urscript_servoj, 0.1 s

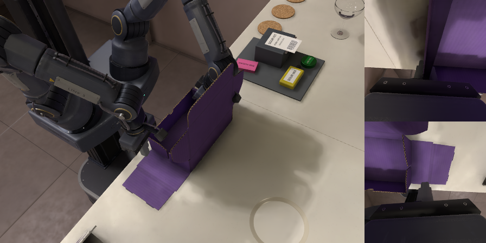R joints -19 19 -8 111 -21 56 16, 403 -175 109, 0 0 -100, 13 -99 0, 0. L joints -14 45 -4 95 -12 71 19, 399 126 26, -43 1 -90, -5 -100 1, 9. Torso joints 494. Base. Camera 862 -508 940, -40 46 -79, 82 56 -10
servoj([-0.3284, 0.3275, -0.1437, 1.9378, -0.3581, 0.9751, 0.2808]) # right
rq_move(255) # right
servoj([-0.2484, 0.7790, -0.0771, 1.6518, -0.2018, 1.2330, 0.3300]) # left
rq_move(234) # left
set_torso([0.494])
set_base([0.000, 0.000, 0.0000])

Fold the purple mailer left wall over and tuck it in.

servoj([-0.3876, 0.3316, -0.2161, 1.9388, -0.3323, 0.9658, 0.6664]) # right
servoj([-0.2452, 0.7835, -0.0759, 1.6470, -0.1988, 1.2394, 0.3259]) # left
rq_move(255) # left
set_base([0.000, 0.000, 0.0001])
